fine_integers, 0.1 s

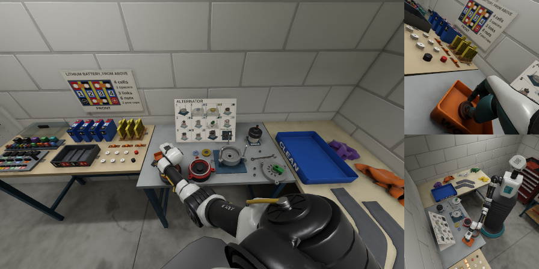R 678 -226 30, 34 -3 -94, 94 -8 34, 2, tips 15 34 124, 17 57 126, 6 45 63, -11 43 56, -22 42 51. Base. Head -37 41. Camera 60 -54 733, 60 -45 -66, -60 -80 0
67791,-22567,2961,21127,19359,3446,173,1478,3448,12411,1662,5745,12568,630,4498,6278,-1050,4324,5572,-2212,4211,5105,0,0,0,-6466,7218

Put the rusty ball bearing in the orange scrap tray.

67785,-22559,2980,21125,19359,3444,677,1471,3084,12402,1647,6093,12555,626,4502,6273,-1025,4273,5585,-2152,4131,5128,5,4,0,-6469,7212
